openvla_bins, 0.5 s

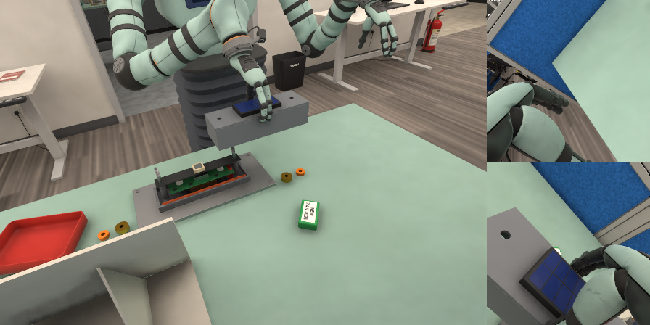R 30 -118 608, 8 79 61, 40 53 -75, 71, tips 13 -2 105, 18 81 105, 3 82 105. L 360 -315 763, 9 79 60, -40 -53 75, 81, tips 13 10 103, 18 -89 104, 3 -90 105. Base. Camera 1293, -9 -79 -60

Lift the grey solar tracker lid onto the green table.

206 128 169 128 128 128 178 128 128 128 128 128 128 128 128 128 129 128 128 128 128 128 255 128 128 128 128 128 128 128 128 128 128 128 128
